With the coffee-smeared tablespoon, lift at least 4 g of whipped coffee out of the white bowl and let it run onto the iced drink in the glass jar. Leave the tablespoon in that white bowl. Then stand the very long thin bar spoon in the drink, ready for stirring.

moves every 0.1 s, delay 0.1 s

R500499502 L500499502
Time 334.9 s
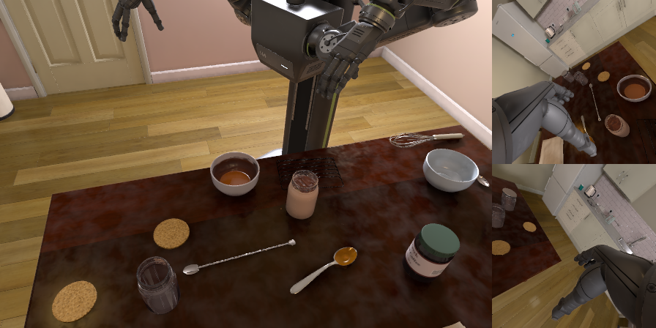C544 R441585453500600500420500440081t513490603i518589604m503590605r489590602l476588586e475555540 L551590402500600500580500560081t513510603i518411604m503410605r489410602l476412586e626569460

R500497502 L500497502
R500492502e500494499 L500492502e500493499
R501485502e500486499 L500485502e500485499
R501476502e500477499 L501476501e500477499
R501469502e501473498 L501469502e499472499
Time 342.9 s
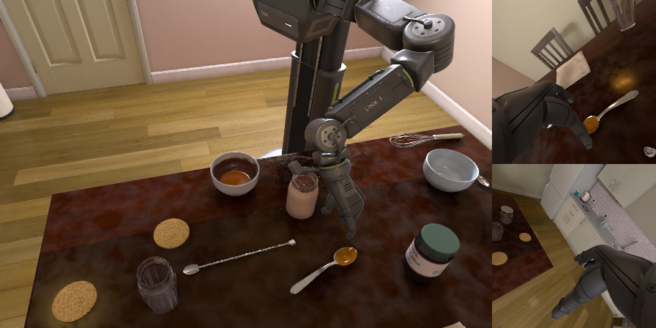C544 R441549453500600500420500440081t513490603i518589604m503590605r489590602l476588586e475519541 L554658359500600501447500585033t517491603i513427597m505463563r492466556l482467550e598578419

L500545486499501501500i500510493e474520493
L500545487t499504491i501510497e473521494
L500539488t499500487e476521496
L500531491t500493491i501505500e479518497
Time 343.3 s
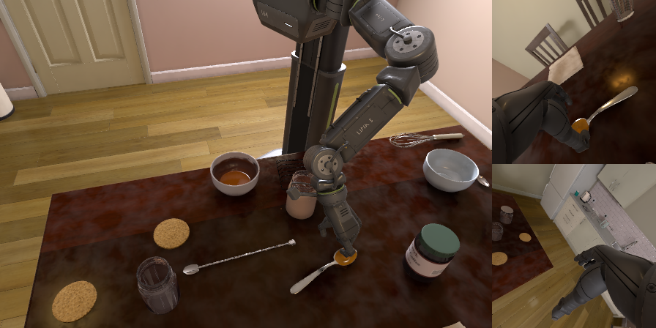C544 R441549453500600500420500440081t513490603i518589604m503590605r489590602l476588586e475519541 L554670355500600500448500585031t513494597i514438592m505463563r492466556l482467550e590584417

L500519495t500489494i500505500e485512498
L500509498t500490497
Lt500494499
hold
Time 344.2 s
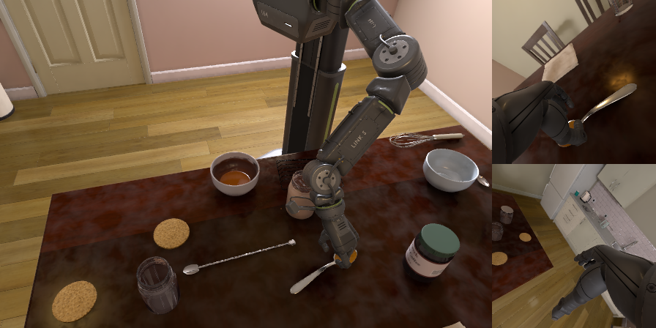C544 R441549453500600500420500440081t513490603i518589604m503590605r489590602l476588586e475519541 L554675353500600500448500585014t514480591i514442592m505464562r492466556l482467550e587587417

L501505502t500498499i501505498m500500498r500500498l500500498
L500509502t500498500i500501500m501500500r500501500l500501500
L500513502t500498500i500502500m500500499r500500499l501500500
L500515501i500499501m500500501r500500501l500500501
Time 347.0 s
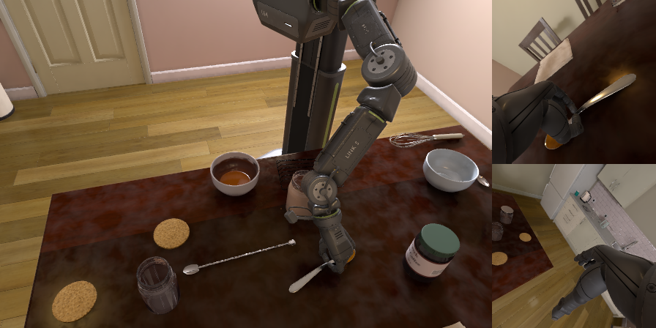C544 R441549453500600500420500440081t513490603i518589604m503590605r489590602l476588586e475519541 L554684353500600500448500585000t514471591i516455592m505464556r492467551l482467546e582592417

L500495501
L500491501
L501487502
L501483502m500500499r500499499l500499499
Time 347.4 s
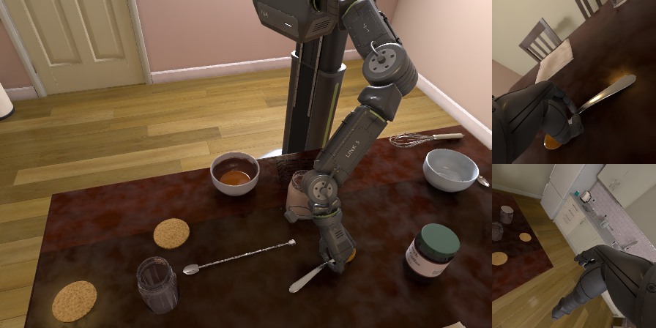C544 R441549452500600500420500440081t513490603i518589604m503590605r489590602l476588586e475519541 L554682353500600500448500585000t515471591i516455592m505463555r492467550l482466545e583591417

L501481502
L500478501
L500477501
L500478501r500499499
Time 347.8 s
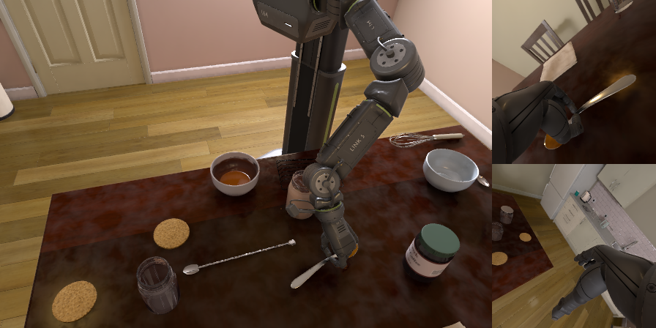C544 R441549453500600500420500440081t513490603i518589604m503590605r489590602l476588586e475519541 L554676353499600500448500585000t515471591i516455592m505463554r492466549l482465544e587588417

L500481502
L500487502
hold
hold
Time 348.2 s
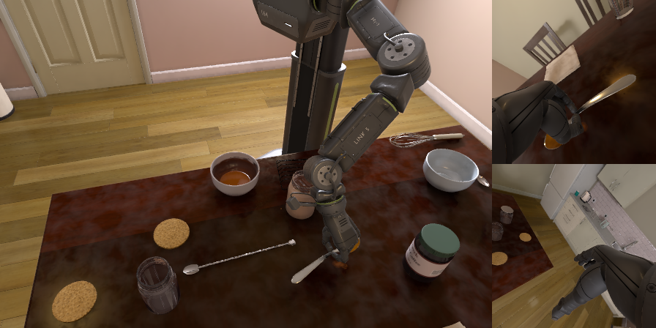C544 R441549453500600500420500440081t513490603i518589604m503590605r489590602l476588586e475519541 L554671353500600500448500585000t515471591i516455592m505463554r492465548l482465544e589586417

hold
hold
L492497505500503501500
L482496510499507502500
L468494516499513504500e498496499
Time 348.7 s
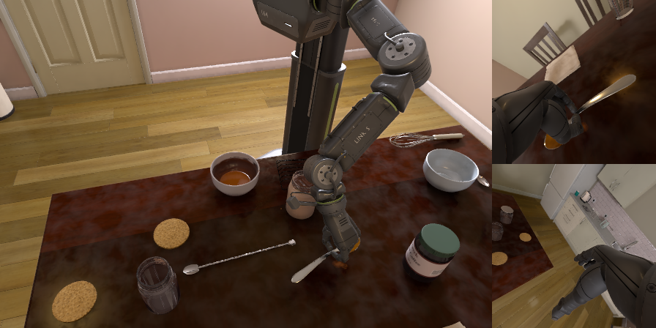C544 R441549452500600500420500440081t513490603i518589604m503590605r489590602l476588586e475519541 L553671353499600500449500586000t515471591i516455592m505463554r492465548l482465544e589586417

L457492521499518506500e498494499
L449491524499521507500e496493499
L446490526499522508500
L444490527499523508500
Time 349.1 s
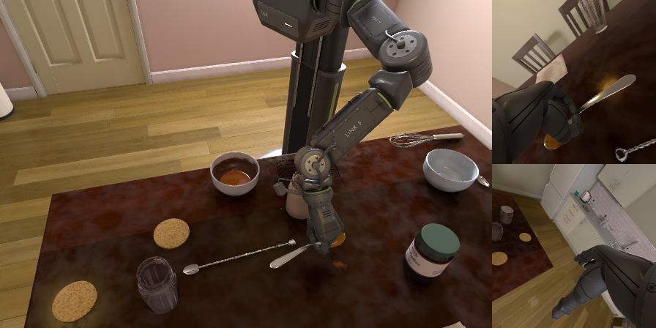C544 R441549453500600500420500440081t513490603i518589604m503590605r489590602l476588586e475519541 L540669359494600499465498594000t515471591i516455592m505463554r492465548l482465544e589584417

L445490528499523508500
L447490529499523509500
L450489531499523509500
L453488534500523509500
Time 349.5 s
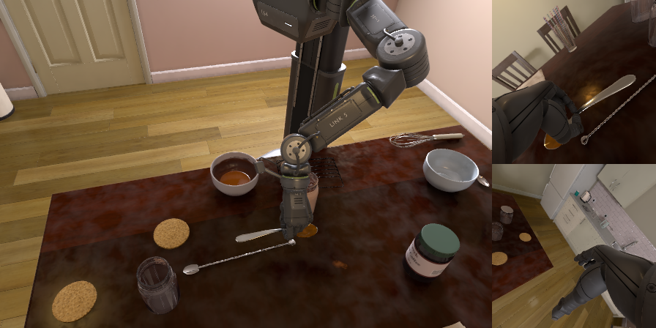C544 R441549453500600500420500440081t513490603i518589604m503590605r489590602l476588586e475519541 L523667367485599501489498599000t515471591i516455592m505463554r492465548l482465544e587584417

L457487537500522509500e497496499
L461486540501522509500
L465485543502522510500
L469484546503522510500
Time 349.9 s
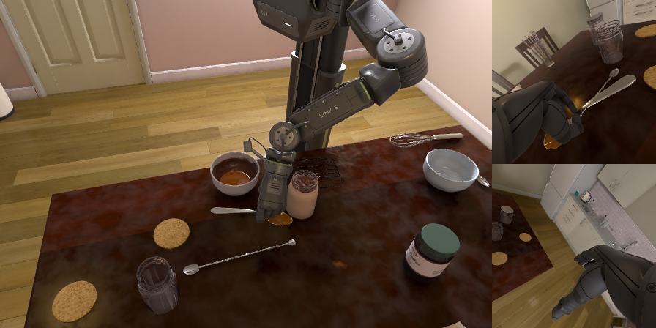C544 R441549453500600500420500440081t513490603i518589604m503590605r489590602l476588586e475519541 L509663378477597505513498599000t515471591i516455592m505463554r492465548l482465544e587583417

L472483549504522510500
L476482552504522510500
L479481554504522509500
L481481556505521510500e506495501
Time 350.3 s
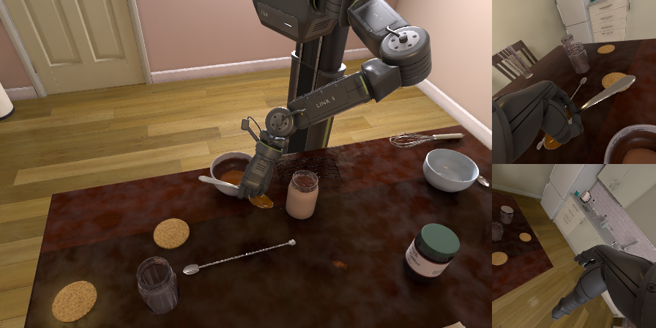C544 R441549453500600500420500440081t513490603i518589604m503590605r489590602l476588586e475519541 L499657395469593517539497592000t515471591i516455592m505463554r492465548l482465544e590582417

L482481556505521510500e505495501
L482481556505521510500
L483482556505521509500
L484486553505521509500
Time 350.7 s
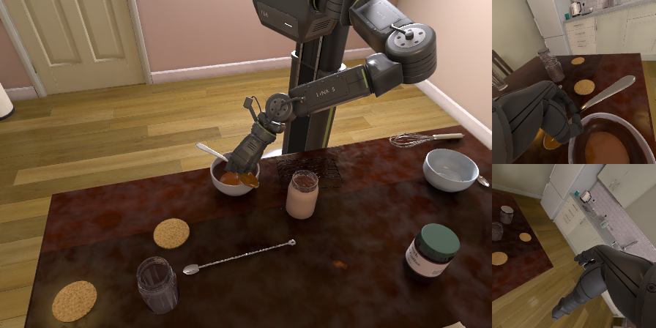C544 R441549453500600500420500440081t513490603i518589604m503590605r489590602l476588586e475519541 L494652410465590527556498583000t515471591i516455592m505463554r492465548l482465544e592581418

L486492548506519509500
L489503540506517508500
L492514531506515507500
L495527520505512506500
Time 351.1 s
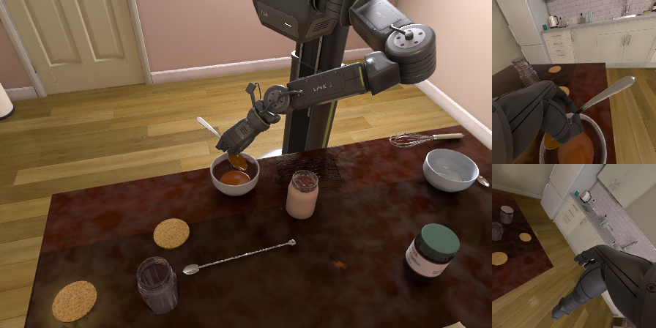C544 R441549453500600500420500440081t513490603i518589604m503590605r489590602l476588586e475519540 L489651426463584540573499568000t515471591i516455592m505463554r492465548l482465544e590582417

L498537512505510505500
L501542507504508504500
L502542504503507503500
L502536502
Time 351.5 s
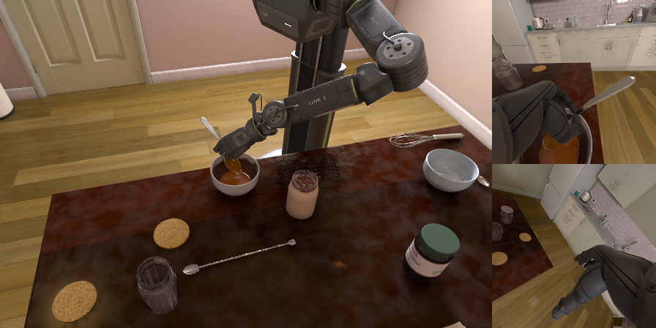C544 R441549452500600500420500440081t513490603i518589604m503590605r489590602l476588586e475519540 L489663429464580548580500560000t515471591i516455592m505463554r492465548l482465544e587589417

L501528502499502500500
L501519502
L501513502498500499500
L501507501
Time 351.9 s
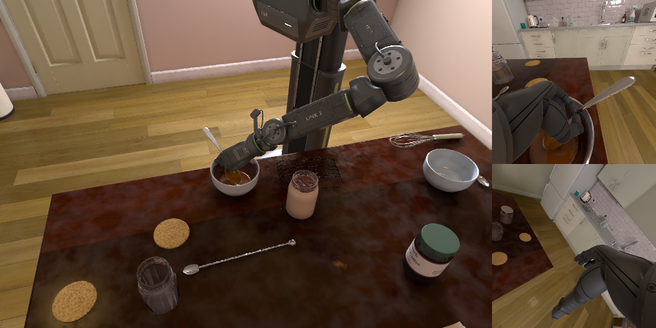C544 R441549453500600500420500440081t513490603i518589604m503590605r489590602l476588586e475519541 L489671429465580548581500559000t515471591i516455592m505463554r492465548l482465544e585594418

L500503501499500499500
L500501501
hold
hold
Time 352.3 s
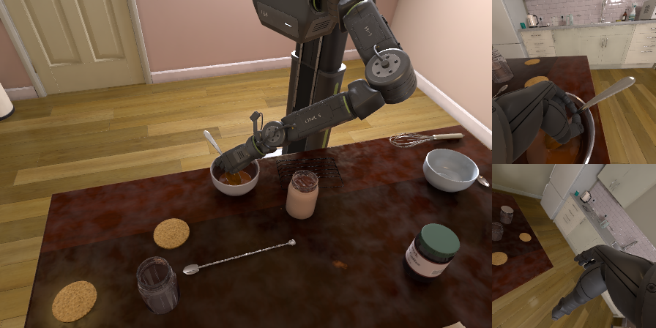C544 R441549453500600500420500440081t513490603i518589604m503590605r489590602l476588586e475519541 L489672429465581548581500559000t515471591i516455592m505463554r492465548l482465544e585595418

hold
hold
Lt501496498i501504497
Lt500499499i500501499
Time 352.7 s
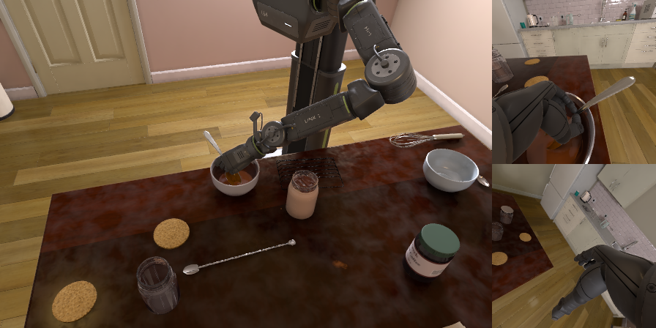C544 R441549453500600500420500440081t513490603i518589604m503590605r489590602l476588586e475519541 L489672429466581548581500559000t515471591i516455592m505463554r492465548l482465544e585595418

Lt500501500i500499500
Lt500502500i500498500
Lt500502500i500498500
Lt500505500i499493500m500500502r500500502l500500501
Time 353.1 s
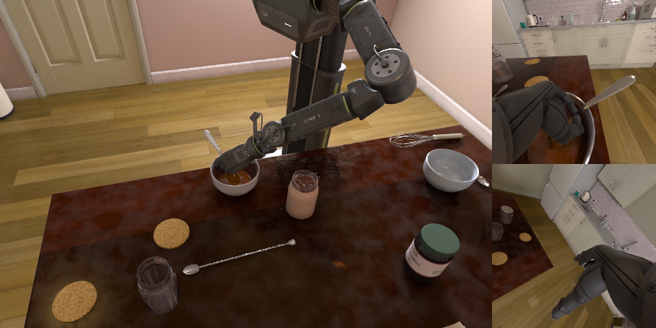C544 R441549453500600500420500440081t513490603i518589604m503590605r489590602l476588586e475519541 L489672429466581548581500559001t515472591i516454592m505463554r492465548l482465544e585595418

Lt499509500i498488500m500500505r500502503l500500503
Li498489500m500501506r500501505l500502504
Lt499504500m500501506l500501503
Lt500501500m500500504r500500503
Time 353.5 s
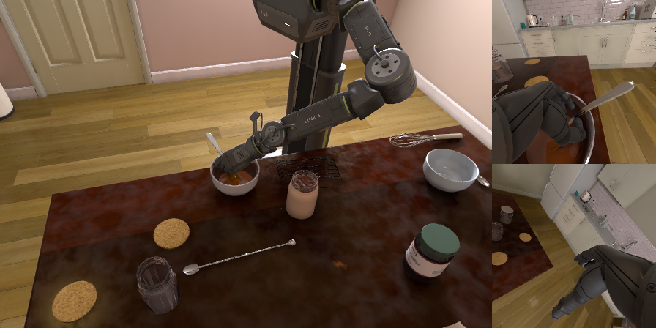C544 R441549453500600500420500440081t513490603i518589604m503590605r489590602l476588586e475519541 L489672429466581548581500559015t514480591i514442592m505464560r492466552l482467547e585595418

Ll500500501
Lr500500502l500500501
Ll501501502
Li500500499
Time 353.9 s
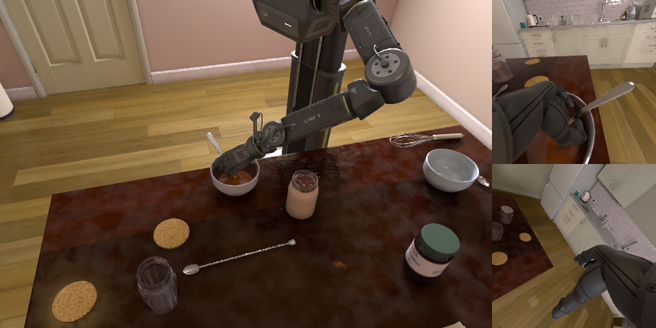C544 R441549453500600500420500440081t513490603i518589604m503590605r489590602l476588586e475519541 L489672429466581548581500559015t514480591i514441592m505463562r492466554l482466548e585595418

L500498501
L501493500
L503487498
L505478496
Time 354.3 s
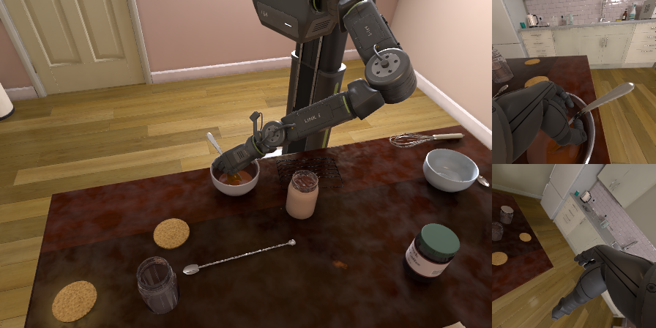C544 R441549453500600500420500440081t513490603i518589604m503590605r489590602l476588586e475519541 L489671429466581548581500559015t514480591i514442591m505463562r492466555l482467550e585593418

L506470494
L505461495
L504453497
L501444500
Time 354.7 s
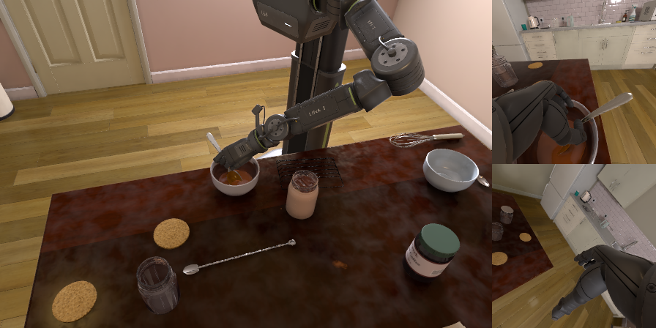C544 R441549453500600500420500440081t513490603i518589604m503590605r489590602l476588586e475519541 L491660427465581548581500559015t514480591i514441591m505463562r492466555l482467550e587584417

L500441503
L499454504e505467502
L500472503
hold
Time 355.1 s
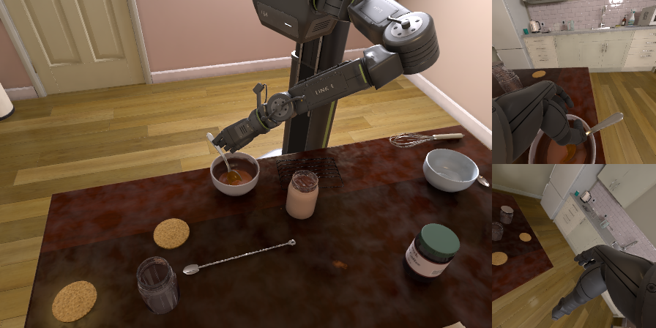C544 R441549453500600500420500440081t513490603i518589604m503590605r489590602l476588586e475520540 L491645427465581548581500559015t514480591i514441591m505463562r492466555l482467550e590573417

hold
hold
hold
Re499497499 Le498500499
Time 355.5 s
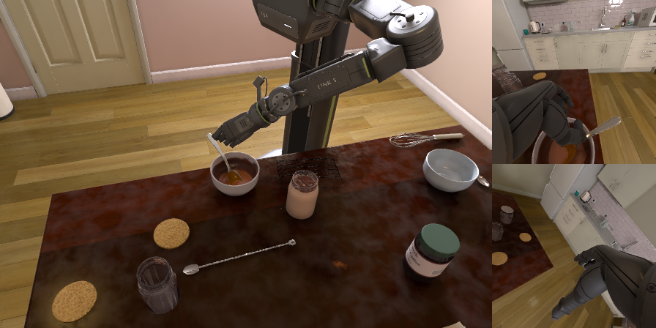C544 R441549452500600500420500440081t513490603i518589604m503590605r489590602l476588586e475520540 L491644427466581548581500559015t514480591i514441591m505463562r492466555l482467550e590572417

R500496502 L500496502
R500491502e499489499 L500491502e498491499
R500484502e499484499 L500483501e498483499
R501475502e499477499 L500475502e498475500
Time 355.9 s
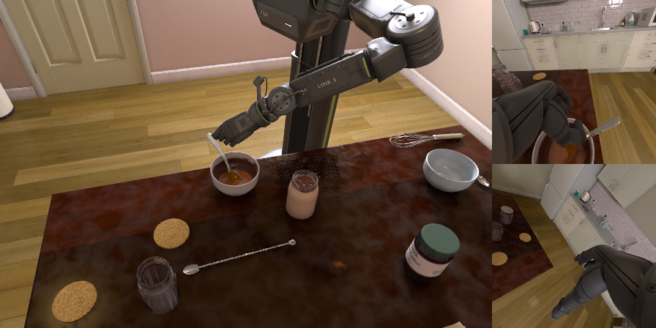C544 R441548452500600500420500440081t513490603i518589604m503590605r489590602l476588586e475517540 L491643427466581548581500559015t514480591i514441591m505463562r492466555l482467550e590570417

R501468503e500474498 L500468502e499469500
R501465503e501473497 L501465502e499467500
R500466502e501473497 L501466501e499467500
R500468502e500473497 L501468501e498468500
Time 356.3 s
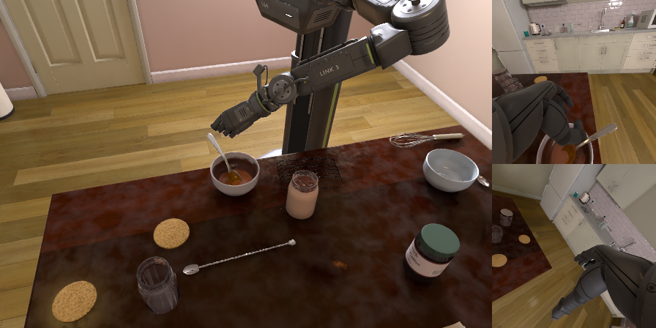C544 R441537453500600500420500440081t513490603i518589604m503590605r489590602l476588586e475509540 L491632427465581548581500559015t514480591i514441591m505463562r492466555l482467550e590561417

R500470502e499473497 L500470501e498470500
R500470502e499473498 L500470502e498470500
R500470502e500472498 L500469502e498470500
R501470502e500472498 L500469502e498469500
